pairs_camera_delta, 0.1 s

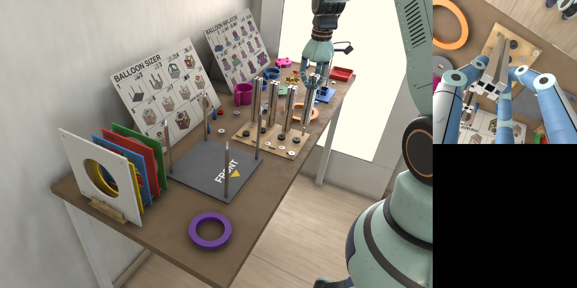R 308 -193 1031, 0 80 60, -52 51 -68, 16, tips 0 -32 154, 7 5 146, -7 4 148. Base. Camera 690, 0 -80 -60

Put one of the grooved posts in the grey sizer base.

position x=-13 y=-21 z=-33 grip=-15 thumb thumb_x=+0 thumb_y=+11 thumb_z=-2 index index_x=-3 index_y=-6 index_z=-2 middle middle_x=+3 middle_y=-6 middle_z=-2 | base forward=+0 left=+0 turn_left=+0.0
